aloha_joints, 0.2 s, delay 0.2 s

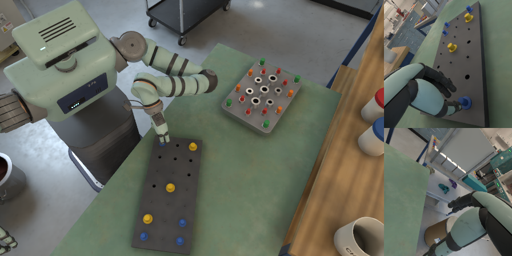R joints 155 95 -92 103 -123 117 -169, 508 -325 334, 0 0 -100, 98 -21 0, 81, tips 13 -10 103, 18 89 104, 3 90 105. L joints 73 48 -33 144 120 -156 141, 438 110 66, -1 0 -100, -99 17 1, 16, tips 13 -25 105, 20 -54 106, 5 -54 106. Torso joints 101. Base. Camera 845 -125 908, -37 35 -86, 68 74 1
[1.281, 0.838, -0.584, 2.507, 2.100, -2.719, 2.467, 0.20, 0.013, -0.025, 0.105, 0.020, -0.054, 0.106, 0.005, -0.054, 0.106, 2.699, 1.656, -1.609, 1.802, -2.153, 2.041, -2.956, 1.00, 0.013, -0.010, 0.103, 0.018, 0.089, 0.104, 0.003, 0.090, 0.105, 0.101, 0.000, 0.000, 0.000]

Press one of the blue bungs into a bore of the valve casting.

[1.152, 0.753, -0.555, 2.512, 2.065, -2.844, 2.479, 0.11, 0.013, -0.031, 0.105, 0.020, -0.049, 0.106, 0.005, -0.049, 0.106, 2.699, 1.655, -1.610, 1.802, -2.153, 2.041, -2.955, 1.00, 0.013, -0.010, 0.103, 0.018, 0.089, 0.104, 0.003, 0.090, 0.105, 0.101, 0.000, 0.000, 0.000]
